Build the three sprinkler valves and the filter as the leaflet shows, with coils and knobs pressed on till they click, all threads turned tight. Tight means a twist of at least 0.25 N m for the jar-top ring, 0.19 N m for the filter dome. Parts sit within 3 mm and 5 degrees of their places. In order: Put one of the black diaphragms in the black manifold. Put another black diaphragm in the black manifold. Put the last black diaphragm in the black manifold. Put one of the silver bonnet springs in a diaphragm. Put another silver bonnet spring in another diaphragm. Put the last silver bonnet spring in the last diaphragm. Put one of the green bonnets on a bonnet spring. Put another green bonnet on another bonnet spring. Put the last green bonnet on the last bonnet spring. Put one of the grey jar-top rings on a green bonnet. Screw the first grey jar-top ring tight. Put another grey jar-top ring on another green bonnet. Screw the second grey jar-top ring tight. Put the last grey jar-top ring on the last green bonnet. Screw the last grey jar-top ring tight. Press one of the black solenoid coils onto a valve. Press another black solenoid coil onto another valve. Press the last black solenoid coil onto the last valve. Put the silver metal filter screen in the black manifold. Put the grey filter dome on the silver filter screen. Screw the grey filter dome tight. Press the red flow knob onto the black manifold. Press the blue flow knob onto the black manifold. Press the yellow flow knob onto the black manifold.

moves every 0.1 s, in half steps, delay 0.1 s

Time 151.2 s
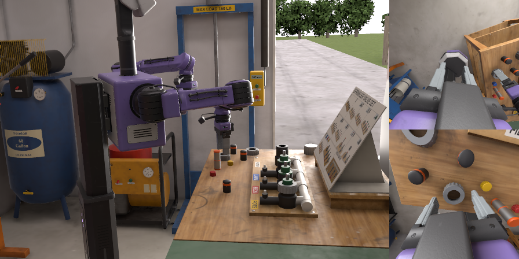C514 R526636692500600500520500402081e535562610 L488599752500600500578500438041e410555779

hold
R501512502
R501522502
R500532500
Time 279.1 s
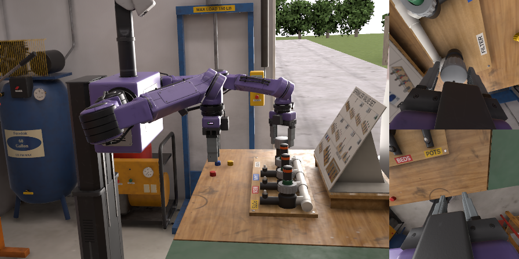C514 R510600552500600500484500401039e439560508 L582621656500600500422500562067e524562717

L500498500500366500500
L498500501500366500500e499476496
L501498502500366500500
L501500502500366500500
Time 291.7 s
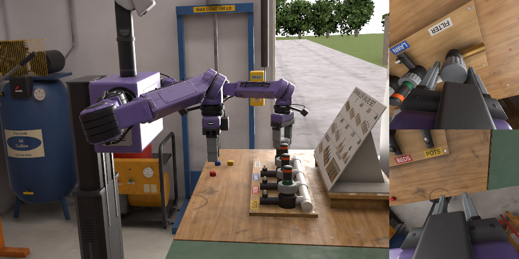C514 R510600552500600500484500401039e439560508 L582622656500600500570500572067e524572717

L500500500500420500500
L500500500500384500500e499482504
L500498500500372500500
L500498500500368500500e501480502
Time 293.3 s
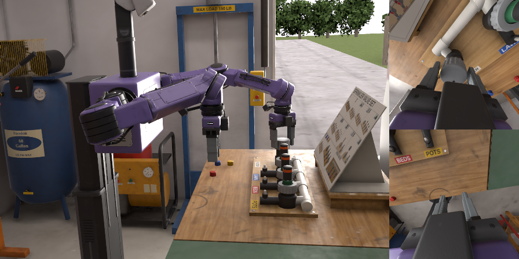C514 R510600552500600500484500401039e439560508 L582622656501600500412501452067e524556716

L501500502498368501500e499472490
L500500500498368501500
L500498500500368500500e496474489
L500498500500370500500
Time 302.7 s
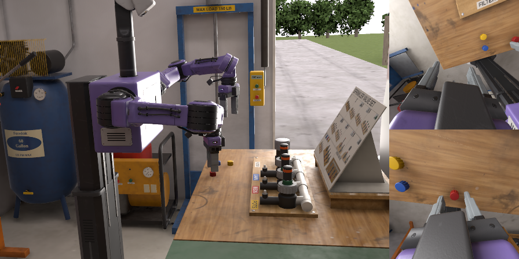C514 R512638640500600500518500402048e502569558 L534599705500600499437500422069e480555768

R499502498
R499510498
R497518499
R498524501
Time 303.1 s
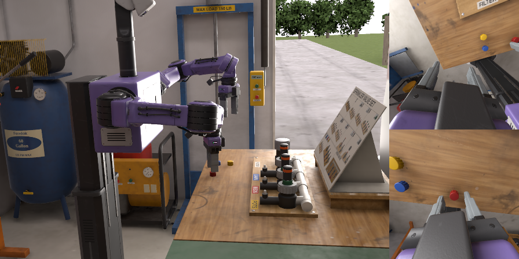C514 R512638640500600500518500402048e502569558 L534599705500600499438500422069e480555768

R500526500
R500522500
R500516500
R500508500
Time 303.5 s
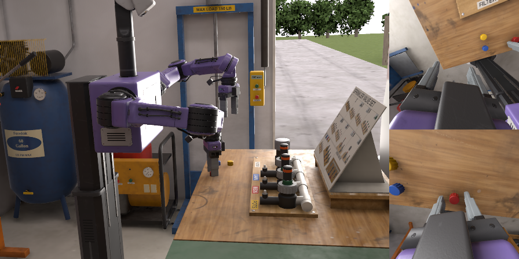C514 R512643640500600500518500402048e502572558 L534599705500600500438500422069e480555768

hold
hold
R499500498500498500460
R500500500500498500460
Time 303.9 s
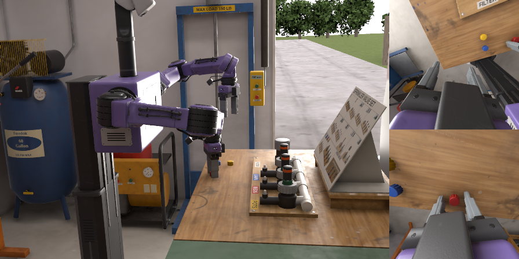C514 R512644640500600500518500402048e502572559 L534599705500600500438500422069e480555768

R500500500500500500464
hold
hold
hold
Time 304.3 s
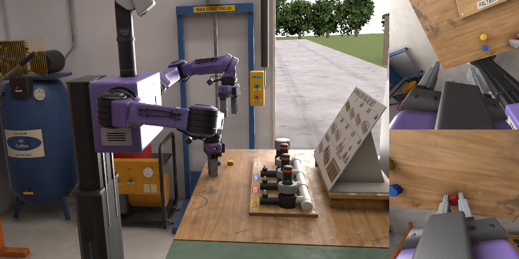C514 R512644640500600500519500402023e502572559 L534599705500600500438500422069e480555768

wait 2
R499484498e499500496
R504468492500502500500
R521452474500506500500
R541446452500512500500
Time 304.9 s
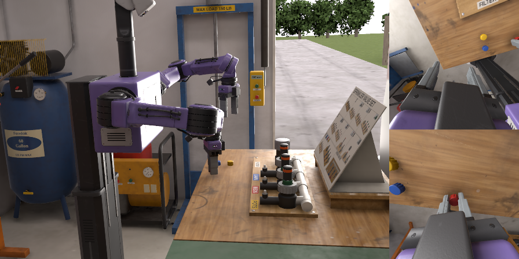C514 R513640640500600500518500402023e502572558 L535599705500600499438500422069e480555768

R561446431500516500500e479470446
R571450416500518500500e475478439 L499500498
R578458408500518500500e471484440
R581464404498518501500e471482447 Le498496501
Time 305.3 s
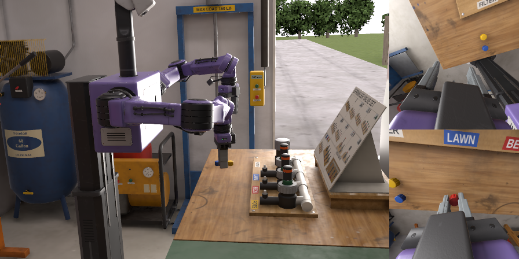C514 R523631627500600501508501400023e499566549 L534599705500600499438500422069e480555768

R581472402498518501500e472486455 Le502504499
R583478402498520501500e473490459
R583482402500520500500e478500467
R581490404500520500500
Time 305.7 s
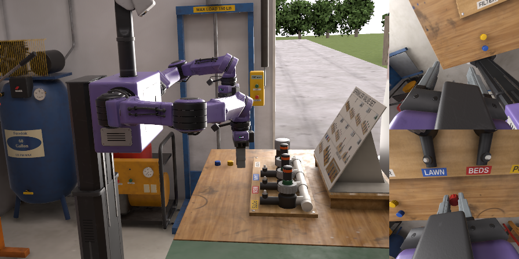C514 R538626610500600500497500400023e494564540 L534600705500600499438500422069e480555768

R574498413499516498500
R563506425499514498500
R548508443499510498500
R533510461500508500500
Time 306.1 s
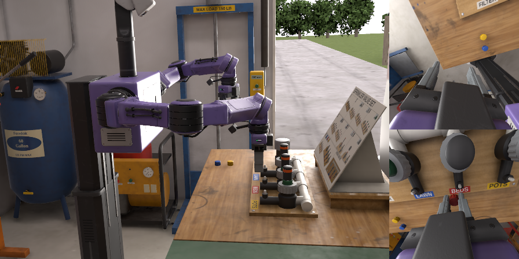C514 R551626595500600500487500401023e491564536 L534599705500600500438500422069e480555768

R518508479
hold
R501500497
hold
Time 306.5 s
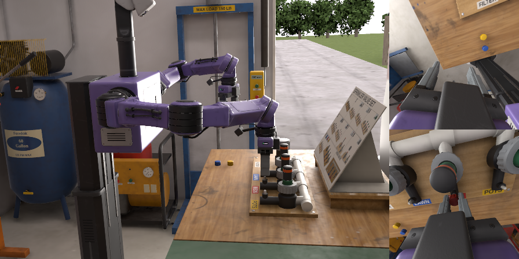C514 R554627591500600501484500401023e491565536 L534599705500600500438500422069e480555768

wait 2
R500502500e499508498
R500506500
R498510501
R500512500
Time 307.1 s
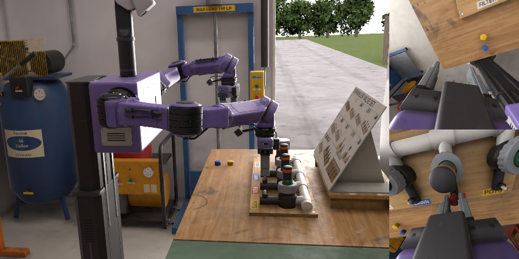C514 R554628591500600500484500401023e491565536 L534599705500600500438500422069e480555768

R498514501
R500514500
R500514500
R500514500
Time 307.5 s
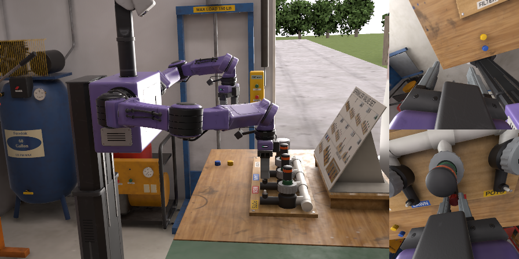C514 R554630591500600500484500401023e491566536 L534599705500600500438500422069e480555768

R500514500
R500514500
R500514500
R500520500
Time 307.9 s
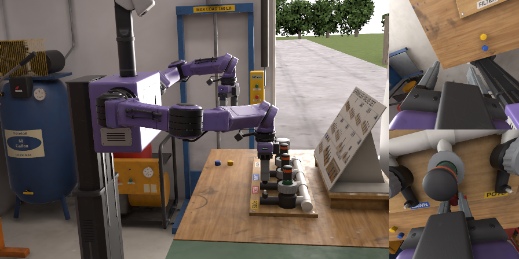C514 R554631591500600500484500401023e491567536 L534599705500600500438500422069e480555768

R500524500
R500528500
R502502499500500500500
hold
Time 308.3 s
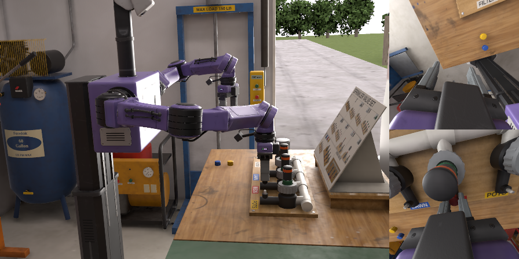C514 R554632591501600500484500401023e491567536 L534599705500600499438500422069e480555768

hold
hold
hold
hold
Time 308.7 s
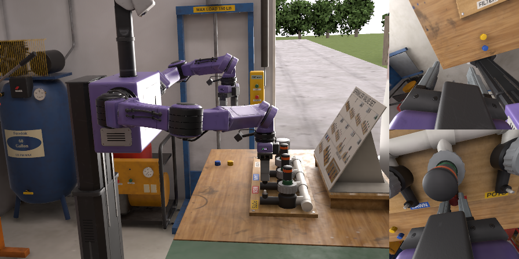C514 R554632591500600500484500401023e491567536 L534599705500600500438500422069e480555768

R500498500
R500494500
hold
hold
hold
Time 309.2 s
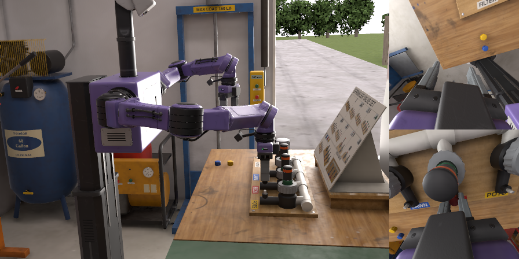C514 R554632591500600500484500401023e491566536 L535599705500600500438500422069e480555768

R500498500500500500512
hold
R500482500
R498464501
R497430503e497470497
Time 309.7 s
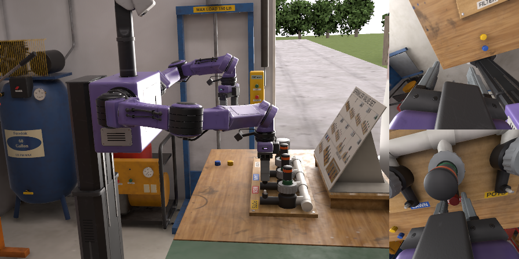C514 R554631591500600500484500401035e491566536 L534599705500600500438500422069e480555768

R492404509e498456501
R481392530e501444508
R465394552e503440516
R451410574e508444525
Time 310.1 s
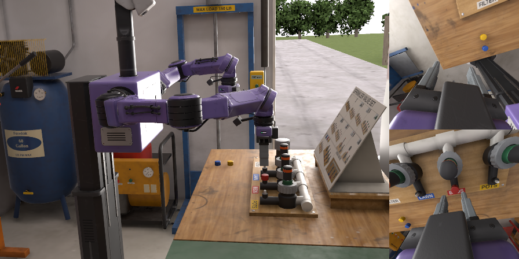C514 R553616593501600500484501401035e490559536 L534600705500600500438500422069e480555768

R443428587e510448530
R441452588e514460533
R447468580e514468533
R459484560e512480528
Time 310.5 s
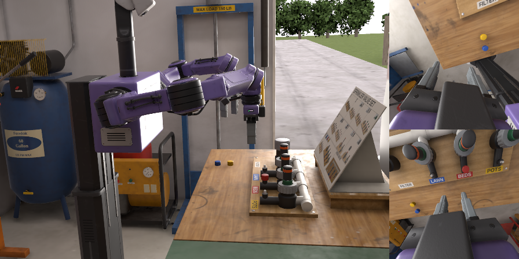C514 R544602607501600500484500401035e492549541 L534599705500600500438500422069e480555768

R473492543e509488520
R484498522
hold
hold
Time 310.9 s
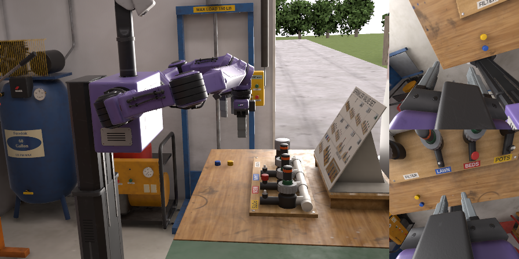C514 R538600616500600500484500401035e494546544 L534599705500600500438500422069e480555768

hold
B500500501
R500500500 B500500509
B500500525
